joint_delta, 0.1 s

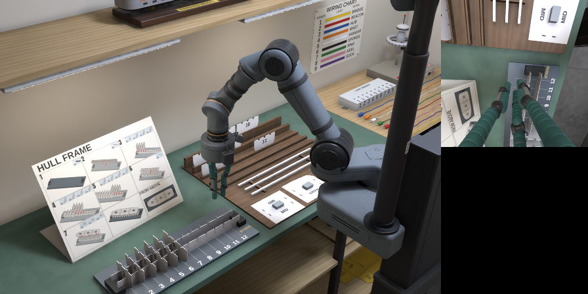R joints -56 26 27 116 -11 42 -119, 433 296 102, 0 0 -100, -67 -74 0, 18. Torso joints 808. Base. Camera -621 1197 1125, 64 -56 -53, -65 -76 1

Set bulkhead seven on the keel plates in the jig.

R533528495511502493531499
